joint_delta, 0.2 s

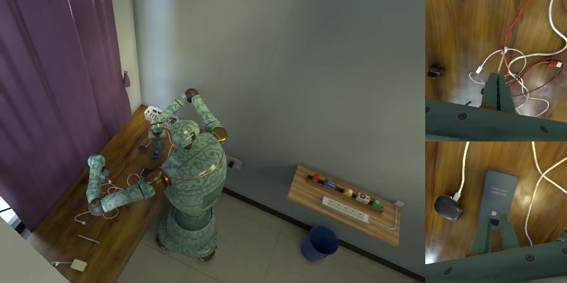R joints 121 15 -123 108 -98 69 101, 445 -57 352, 0 -1 -100, -58 -81 0, 16. L joints 74 73 -68 112 115 -107 -4, 449 378 354, 0 -1 -100, -97 -25 0, 2. Torso joints 248. Base. Camera -570 743 2120, 35 -50 -80, -71 -69 12

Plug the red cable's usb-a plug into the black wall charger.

L518507508493529473483501 B500500500
